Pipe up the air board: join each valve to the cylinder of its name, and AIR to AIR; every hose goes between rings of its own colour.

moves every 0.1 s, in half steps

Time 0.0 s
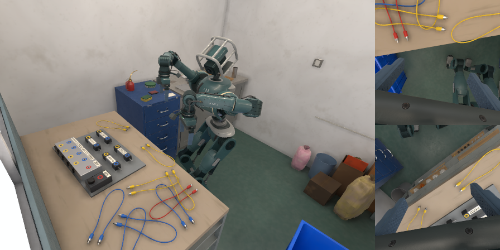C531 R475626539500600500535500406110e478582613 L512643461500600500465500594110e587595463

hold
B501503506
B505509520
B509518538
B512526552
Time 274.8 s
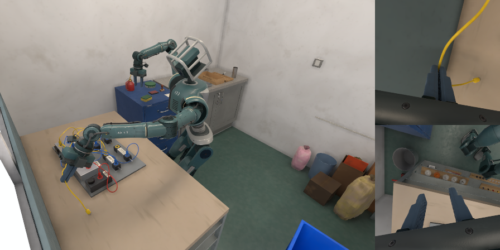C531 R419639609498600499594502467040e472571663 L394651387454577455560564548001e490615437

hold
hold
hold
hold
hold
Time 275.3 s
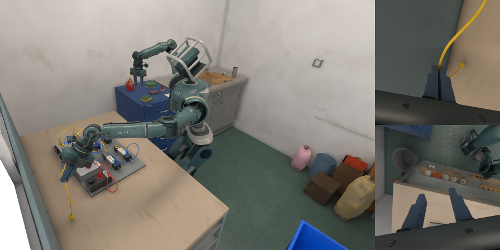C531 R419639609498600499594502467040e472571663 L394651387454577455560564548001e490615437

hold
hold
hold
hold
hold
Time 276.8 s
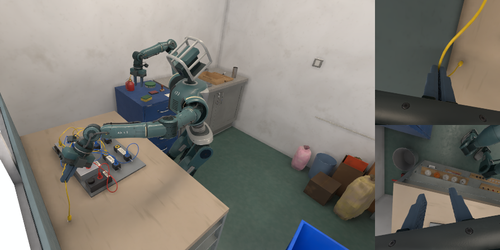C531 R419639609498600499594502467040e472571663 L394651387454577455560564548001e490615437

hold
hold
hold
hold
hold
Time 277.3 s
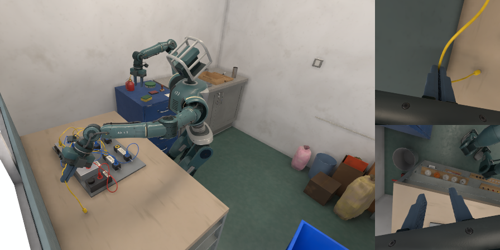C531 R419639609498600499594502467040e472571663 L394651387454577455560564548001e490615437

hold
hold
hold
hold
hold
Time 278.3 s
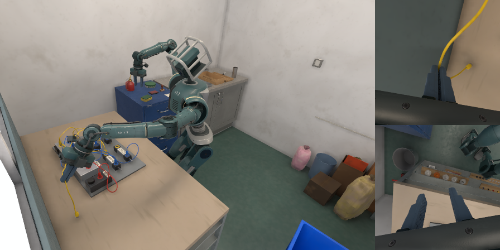C531 R419639609498600499594502467040e472571663 L394651387454577455560564548001e490615437

hold
hold
hold
hold
hold
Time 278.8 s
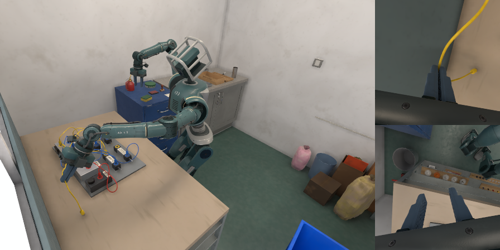C531 R419639609498600499594502467040e472571663 L394651387454577455560564548001e490615437

hold
hold
hold
hold
hold
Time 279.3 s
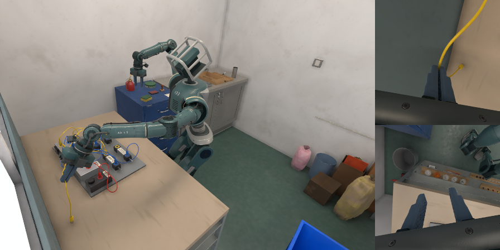C531 R419639609498600499594502467040e472571663 L394651387454577455560564548001e490615437

hold
hold
hold
hold
hold
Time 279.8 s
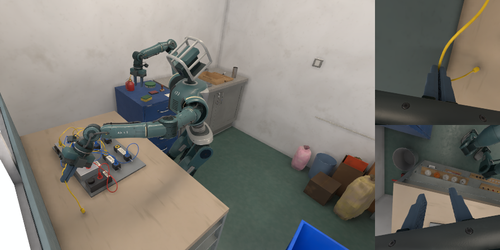C531 R419639609498600499594502467040e472571663 L394651387454577455560564548001e490615437

hold
hold
hold
hold
hold
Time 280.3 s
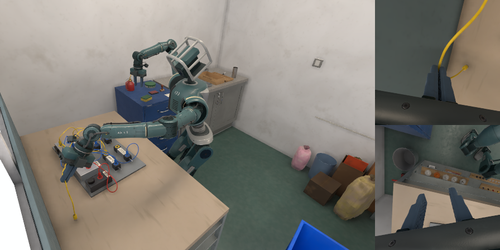C531 R419639609498600499594502467040e472571663 L394651387454577455560564548001e490615437

hold
hold
hold
hold
hold
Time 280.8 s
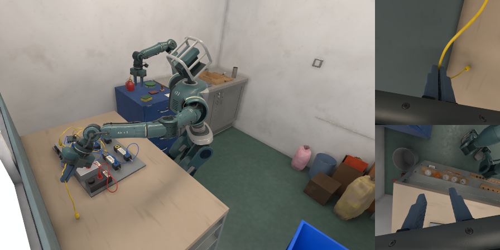C531 R419639609498600499594502467040e472571663 L394651387454577455560564548001e490615437

hold
hold
hold
hold
hold
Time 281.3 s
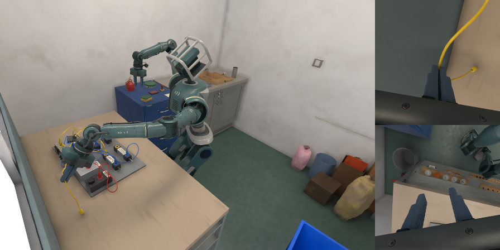C531 R419639609498600499594502467040e472571663 L394651387454577455560564548001e490615437

hold
hold
hold
hold
hold
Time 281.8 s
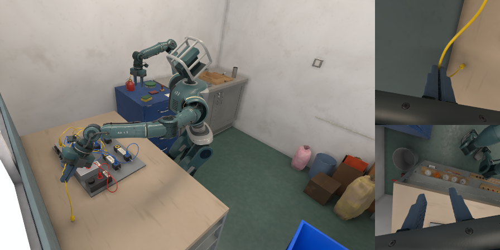C531 R419639609498600499594502467040e472571663 L394651387454577455560564548001e490615437

hold
hold
hold
hold
hold
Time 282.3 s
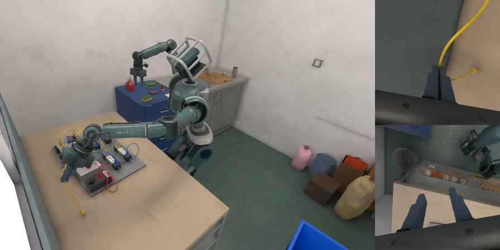C531 R419639609498600499594502467040e472571663 L394651387454577455560564548001e490615437

hold
hold
hold
hold
hold
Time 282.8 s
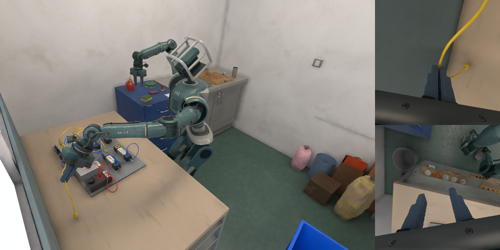C531 R419639609498600499594502467040e472571663 L394651387454577455560564548001e490615437

hold
hold
hold
hold
hold
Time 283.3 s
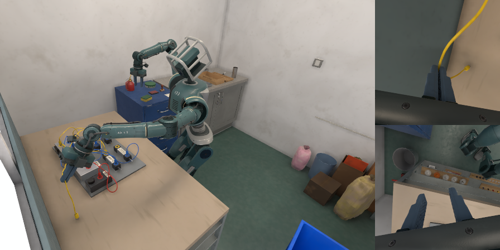C531 R419639609498600499594502467040e472571663 L394651387454577455560564548001e490615437

hold
hold
hold
hold
hold
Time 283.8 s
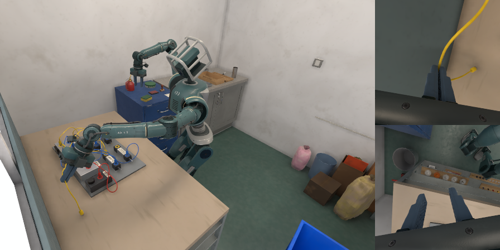C531 R419639609498600499594502467040e472571663 L394651387454577455560564548001e490615437

hold
hold
hold
hold
hold
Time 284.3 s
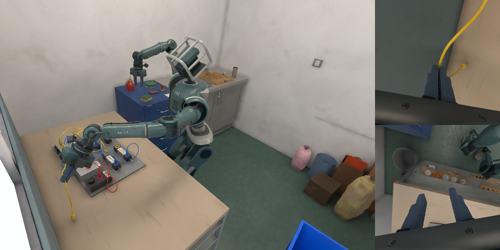C531 R419639609498600499594502467040e472571663 L394651387454577455560564548001e490615437

hold
hold
hold
hold
hold
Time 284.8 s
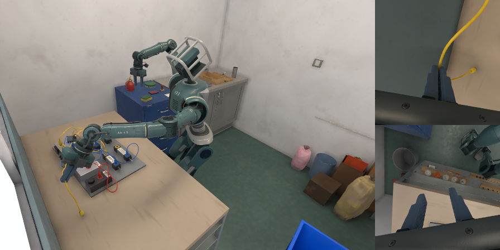C531 R419639609498600499594502467040e472571663 L394651387454577455560564548001e490615437

L502512502502500498500
L506522506502502496500
L513528515503504492500e512498497
L520526527505506490500
L525522534507508487500
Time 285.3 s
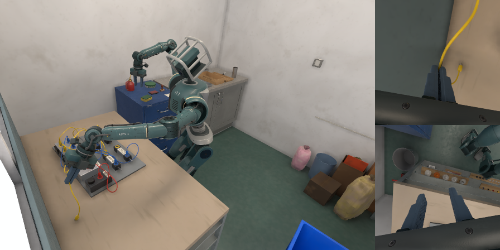C531 R419639609498600499594502467040e472571663 L397656390457580458564560548001e492615436

L529524538509508483500
L531530540513506481500
L529536542517504481500
L529544540519502481500
L527546538521500480500
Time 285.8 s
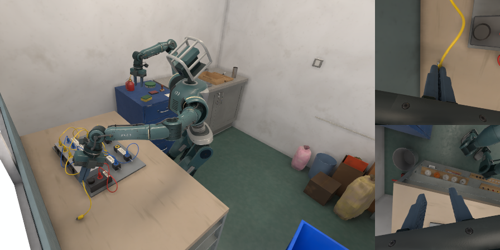C531 R419639609498600499594502467040e472571663 L404665400469590470575543551001e495617435

L524544532521500480500
L520544529519500481500
L518544525517500483500
L518542523517500483500
L513534519515500485500
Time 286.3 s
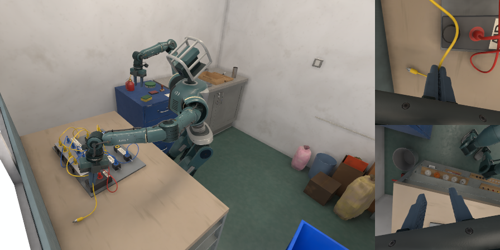C531 R419639609498600499594502467040e472571663 L410676408485598485580521556001e491620436

L509526515511500489528
L505516510506500494500
hold
hold
hold
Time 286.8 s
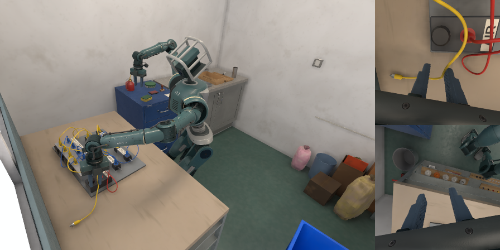C531 R419639609498600499594502467040e472571663 L411680410490599490581514557030e489621437

hold
L502496498500500500514
L502480500e506486502
L504460504e506480500
L505444508e508472501
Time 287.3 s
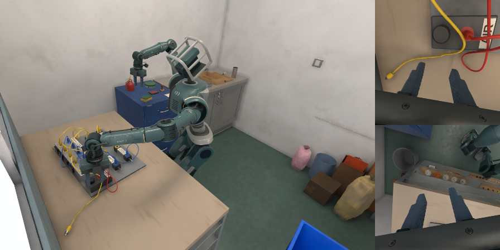C531 R419639609498600499594502467040e472571663 L412676410490599490581514557043e489619437

L504438506
L502446504502500500500
L502458502
L502478502
hold
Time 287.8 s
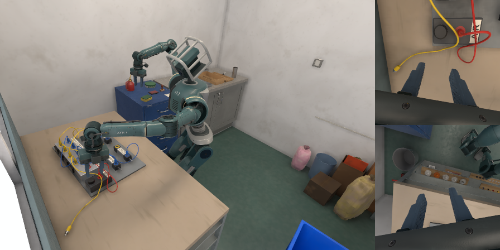C531 R419639609498600499594502467040e472571663 L413664411490599491581514557043e490614437

L500500500
hold
L500500498498502500496
L497502490490512503500
L494504476480524505500
L491508453468540506500
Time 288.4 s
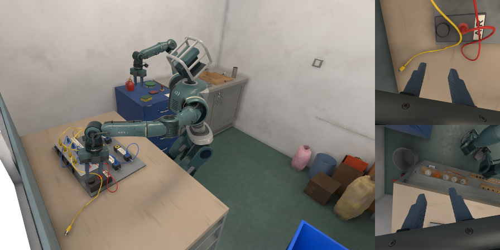C531 R419639609498600499594502467040e472571663 L412664408487598485585519549039e492615437

L487508433458552505500
L486508419450558502500
L484506415446558498500
L484516415441556494500e516510493
L482532417441554492500
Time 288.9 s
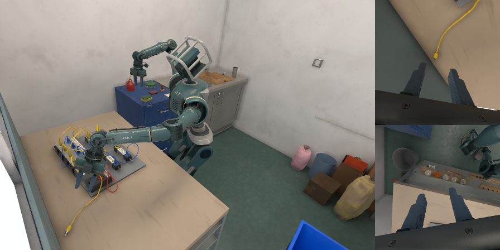C531 R419639609498600499594502467040e472571663 L408667389471584454595529492040e496617434

L484558419441550488500
L486578423441544486500e494548496
L487582435449536486500
L488576449459528487500
L489556465473516492500
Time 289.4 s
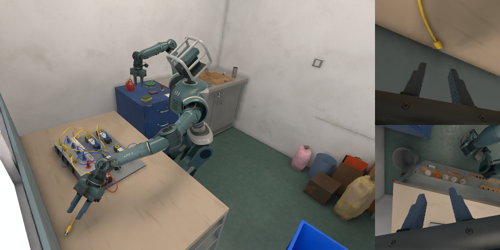C531 R419639609498600499594502467040e472571663 L403684371458561433586504450039e493627434

L490540479486508497500
L495520490
L500508498498500500500
hold
hold
